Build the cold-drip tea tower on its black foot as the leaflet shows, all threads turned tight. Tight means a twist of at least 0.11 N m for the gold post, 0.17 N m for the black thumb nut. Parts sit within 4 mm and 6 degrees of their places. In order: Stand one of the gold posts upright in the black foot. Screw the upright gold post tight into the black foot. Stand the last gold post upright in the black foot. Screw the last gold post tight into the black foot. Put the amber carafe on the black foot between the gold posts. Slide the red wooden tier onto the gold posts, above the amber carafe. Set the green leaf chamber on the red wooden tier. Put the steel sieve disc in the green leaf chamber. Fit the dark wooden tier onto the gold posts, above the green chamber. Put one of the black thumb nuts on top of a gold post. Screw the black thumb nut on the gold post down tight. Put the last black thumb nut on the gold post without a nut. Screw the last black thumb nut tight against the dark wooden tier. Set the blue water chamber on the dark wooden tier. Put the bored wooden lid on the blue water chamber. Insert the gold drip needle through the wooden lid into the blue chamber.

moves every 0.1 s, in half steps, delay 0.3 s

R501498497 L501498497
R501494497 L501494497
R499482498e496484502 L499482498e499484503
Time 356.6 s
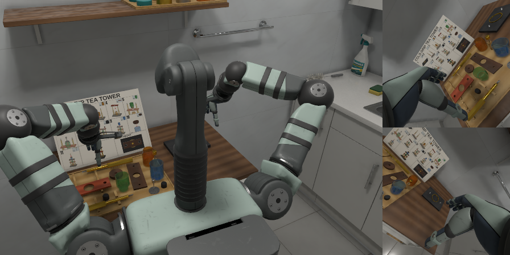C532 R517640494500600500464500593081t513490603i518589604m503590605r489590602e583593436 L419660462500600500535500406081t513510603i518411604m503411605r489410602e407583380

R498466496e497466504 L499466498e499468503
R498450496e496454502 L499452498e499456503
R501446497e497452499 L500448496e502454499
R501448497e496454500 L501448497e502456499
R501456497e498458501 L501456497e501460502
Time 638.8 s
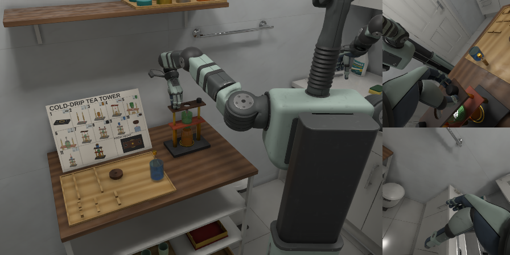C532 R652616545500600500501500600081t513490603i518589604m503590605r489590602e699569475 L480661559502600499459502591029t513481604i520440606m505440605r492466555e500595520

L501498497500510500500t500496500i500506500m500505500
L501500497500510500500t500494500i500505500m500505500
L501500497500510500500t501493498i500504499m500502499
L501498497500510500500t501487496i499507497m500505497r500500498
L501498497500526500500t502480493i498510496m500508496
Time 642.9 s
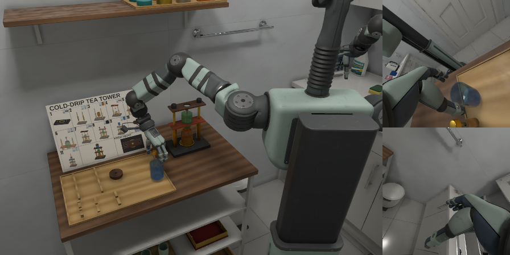C532 R652616545500600500501500600081t513490603i518589604m503590605r489590602e699569475 L464692504501600500423500563071t513502605i520419606m505419605r492466555e490598514

L504542503501498497500
L503552501
L502544499
L504526498
hold
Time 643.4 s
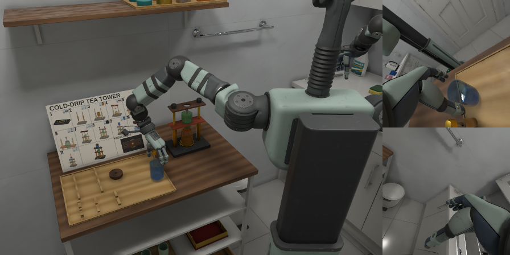C532 R652616545500600500501500600081t513490603i518589604m503590605r489590602e699570475 L464699504502600500422501563071t513502605i520419606m505419605r492466555e488604513

hold
L502498499
hold
Lm500501500
Lt500497500i500503500m500504500
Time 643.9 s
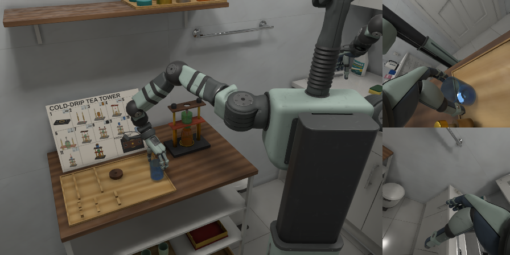C532 R652616545500600500501500600081t513490603i518589604m503590605r489590602e699569475 L464702504501600500422501563071t513502605i520419606m505419605r492466555e488606513

Lt500496500i500504500m500505500
Lt500496500m500505500
Lt500496500i500503500m500505500
Lt500496500i500504500m500505500
Lt500496500m500505500
Lt500496500i500504500m500505500
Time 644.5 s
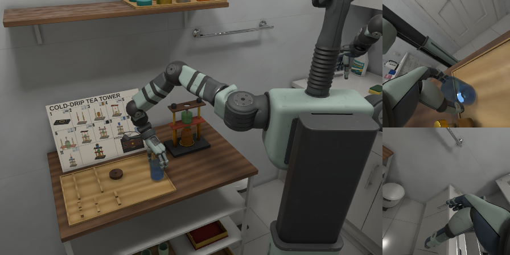C532 R652616545500600500501500600081t513490603i518589604m503590605r489590602e699569475 L464702504501600500422501563062t513498605i520423606m505425605r492466555e488606513

Lt500499500i500503500m501500500
Lt500501500i500504500m500499500
Li500499500
Lt500494500i500501500m500504500
Lt500487500i500504500m500507499r500500498
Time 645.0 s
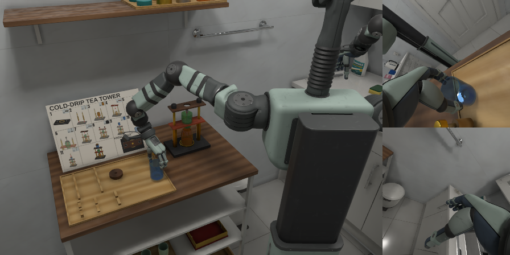C532 R652616545500600500501500600081t513490603i518589604m503590605r489590602e699569475 L464702504502600500422501563055t513496605i520428606m506428605r492466555e488606513

Lt501481498i499508499m500510498
Lr500500497
L501486497t501482498i499509499m500510498
L501470497r500500498
L509440500500488500500r500500498
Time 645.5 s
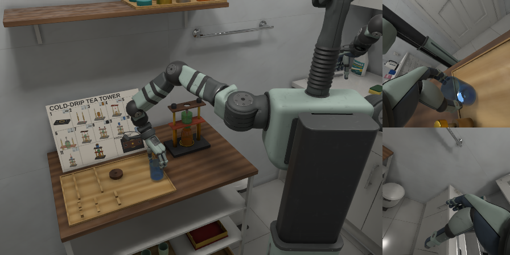C532 R652616545500600500501500600081t513490603i518589604m503590605r489590602e699569475 L464702504501600500422501563052t513493605i520428605m505430605r492466553e488606513

L519410502501474502500r500500498
L531392509501458502500
L543384523501446502500r500499498
L546384542501438502500
L540390558501436502500
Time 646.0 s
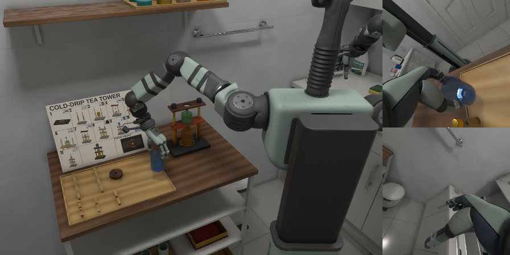C532 R651616545500600500501500600081t513490603i518589604m503590605r489590602e699569475 L467686505501600501413500549052t513493605i520429605m505430605r492466550e490591510

L538398573500436500500r500499498
L537406584502438499500
L539414592502438499500
L540422598502436499500
L543428604500436500500
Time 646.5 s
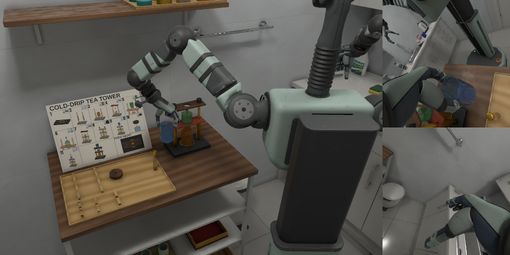C532 R652616544500600500501500600081t513490603i518589604m503590605r489590602e699569475 L478658522500600501400500496052t513493605i520429605m505430605r492464547e492569492

L544434606500436500500
L545440609503436501500
L545450609503438501500
L543470599503446501500
L537498582502456499500
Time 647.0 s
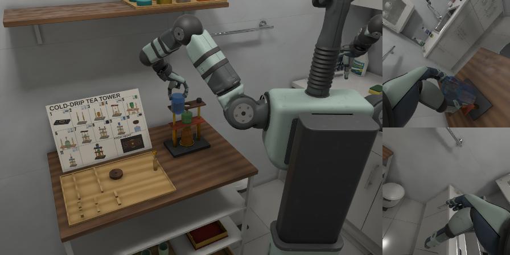C532 R652616545500600500501500600081t513490603i518589604m503590605r489590602e699569475 L489641549500600500418500443051t513493605i520429605m505430605r492464547e499560487

L521520552502470499500
L508534521
L500526500
hold
L500500496
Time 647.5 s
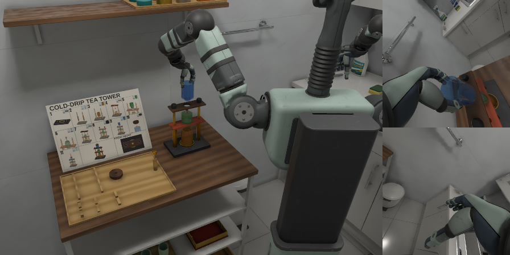C532 R652616545500600500501500600081t513490603i518589604m503590605r489590602e699569475 L496640567500600500441500419051t513493605i520429605m505430605r492464547e505559494

Lt499483498r500499500
hold
hold
L496506500
L492512502501500497500
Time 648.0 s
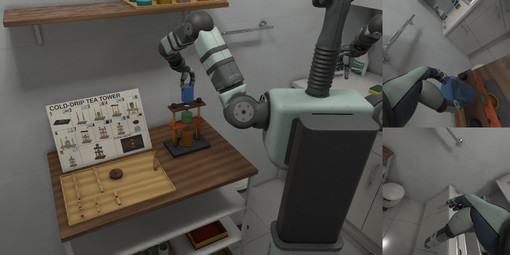C532 R652616545500600500501500600081t513490603i518589604m503590605r489590602e699569475 L496642567500600500441500419052t512493604i520429605m505430605r492464547e505560494

L495514503
L497514499t502482498
L501514497
L503514496
L503516496
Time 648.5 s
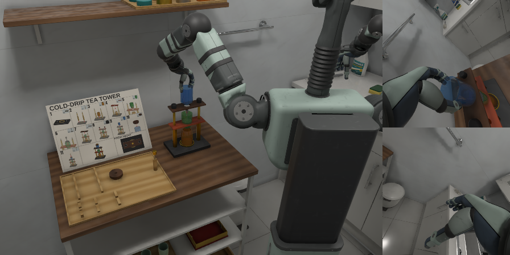C532 R652616545500600500501500600081t513490603i518589604m503590605r489590602e699569475 L495645567501600500441501419052t512493604i520429605m505430605r492463547e503562496

L501516497
hold
L501502497
L501500497
hold
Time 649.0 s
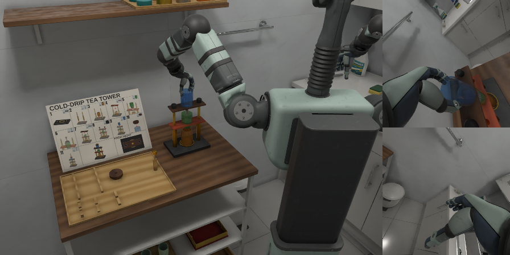C532 R652616545500600500501500600081t513490603i518589604m503590605r489590602e699569475 L495649567501600500441501419051t513493604i520429605m505430605r492463547e503563497

Lt501487499i500506500m500507499
Lt500496500i500502500m500503500
Lt500501500i500499500m500499500
hold
Li500499500m500499500
Lt500501500i500499500m500499500
Lt500502500i500497500m500497500
Lt500506500i500494500m500493500r500501502
Lt500507500i500492500m500491500r500502505
Lt500505500m500494500r500502505
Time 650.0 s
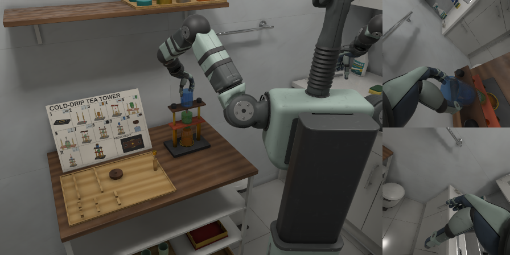C532 R652616545500600500501500600081t513490603i518589604m503590605r489590602e699569475 L495649567501600500441501419056t513496604i520427605m506428605r492463547e503563498

Lr500501505
Lr500501504
hold
hold
L501496497r500500501
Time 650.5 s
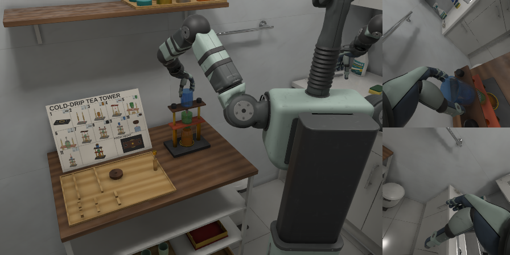C532 R652616545500600500501500600081t513490603i518589604m503590605r489590602e699569475 L495649567501600500441501419071t513503604i520419605m506419605r492466552e503563498

hold
L501494497
L501484497
L496472496500498500500
L478458482500488500500
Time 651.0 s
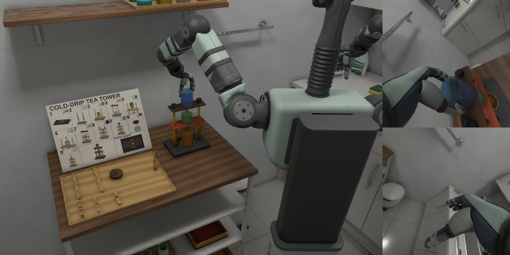C532 R652616545500600500501500600081t513490603i518589604m503590605r489590602e699569475 L495649567501600500441501419072t513503604i520419605m506419605r492466555e503563497

L455454464501476502500
L430468445501462502500
L412490430500452500500e501478457
L408514423500448500500e510488488
L412532421501448502500e521498519
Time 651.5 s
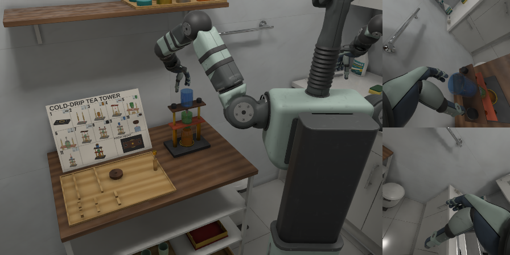C532 R652616545500600500501500600081t513490603i518589604m503590605r489590602e699569475 L486640561500600501454501411072t513503604i520419605m506419605r492466556e504558489

L421546426501448502500e515510535
L424558428500446500500e493516526
L427568429500446500500
L429578428501446502500
L432584431501448502500
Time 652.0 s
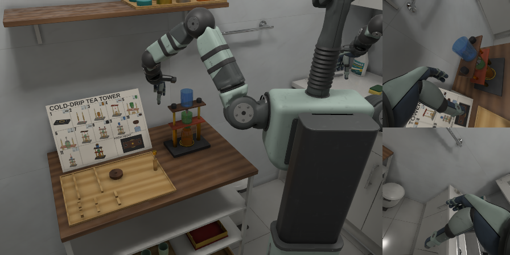C532 R652616545500600500501500600081t513490603i518589604m503590605r489590602e699569475 L464650543501600500500500400072t513503604i520419605m506419605r492466556e505558491

L435584436501448502500
L435584441500448500500
L434586444500448500500
L430586445501446502500
L431584447501448502500
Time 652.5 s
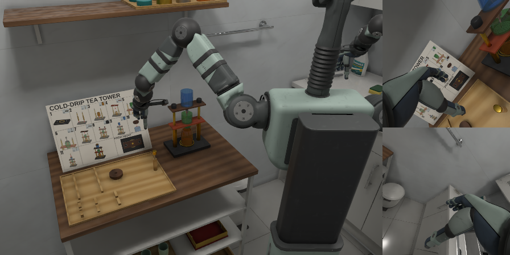C532 R652616545500600500501500600081t513490603i518589604m503590605r489590602e699569475 L447672526501600500546500411072t513503604i520419605m506419605r492466556e493567492

L429582446501448502500
L428580449501450502500
L433580455501454502500
L447574466500462500500
L470558479500478500500
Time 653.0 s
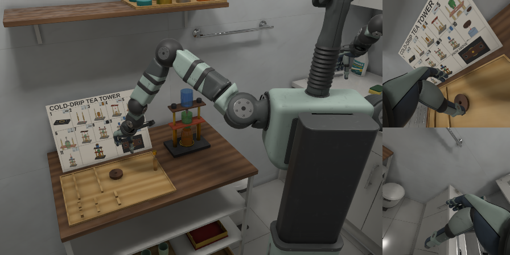C532 R652616545500600500501500600081t513490603i518589604m503590605r489590602e699569475 L428695512500600500582500443072t513503604i520419605m506419605r492466556e479585492

L488540490
L501520497
L504506500499500503500
hold
L502498499500500500500
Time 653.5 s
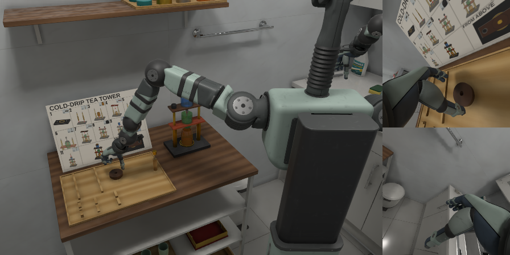C532 R651616545500600500501500600081t513490603i518589604m503590605r489590602e699569475 L420709508501600500591499458072t513503604i520419605m506419605r492466556e473597489

L501498497
hold
hold
hold
L504496500
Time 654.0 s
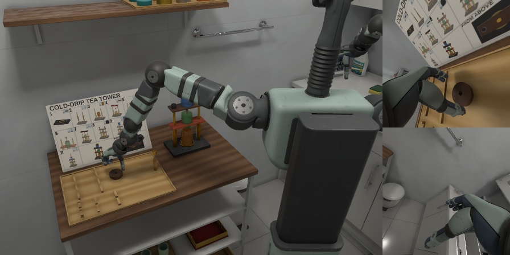C532 R651616545500600500501500600081t513490603i518589604m503590605r489590602e699569475 L420709508500600499591500459072t513503604i520419605m506419605r492466556e473598489

hold
L503498501
L502498499
hold
hold
L502524495502498499500
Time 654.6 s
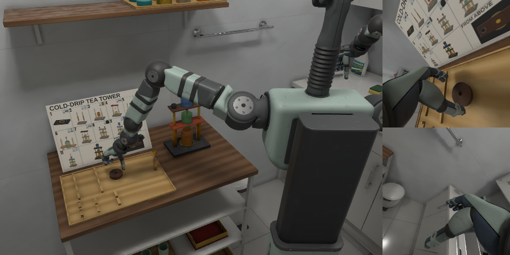C532 R652616545500600500501500600081t513490603i518589604m503590605r489590602e699569475 L420708508500600499591500459072t513503604i520419605m506419605r492466556e473597489

L501550493503498496500
L500556491
L500540496
L502520499
hold
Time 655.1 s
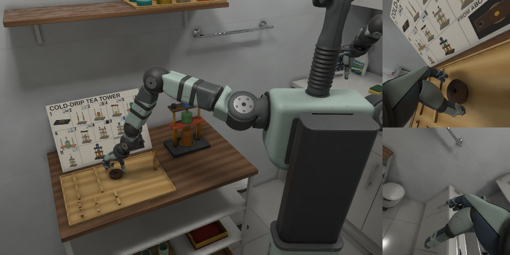C532 R652616545500600500501500600081t513490603i518589604m503590605r489590602e699569475 L420716507502600500591498460072t513503604i520419605m506419605r492466556e470604487

hold
hold
Lt500498500i500503500m500502500
Lt500494500i500506500m500505500
L501498497i500506500m500505500
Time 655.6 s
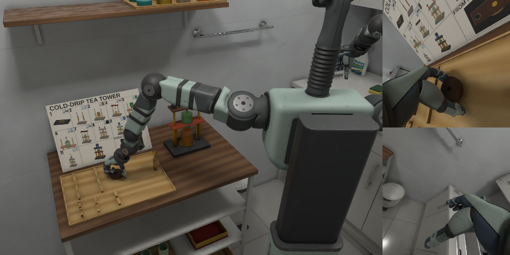C532 R652616545500600500501500600081t513490603i518589604m503590605r489590602e699569475 L420719507502600500591499460072t513503604i520419605m506419605r492466556e469607486

Lt500495500i500506500m500505500
Lt500495500i500506500m500505500
Lt500495500i500506500m500505500
Lt500495500i500506500m500505500
Lt499500500i500501500m500505500
